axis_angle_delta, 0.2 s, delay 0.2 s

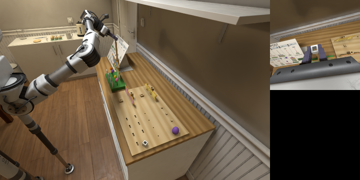R 788 392 1210, 77 0 -64, 1 -100 0, 21. Base. Camera 561 -578 1498, 29 73 -62, 93 -37 1

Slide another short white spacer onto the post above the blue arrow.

position: 0.1 0.0 -4.9; rotation: 0.37 -0.83 0.42 0.2; gripper: 0.0
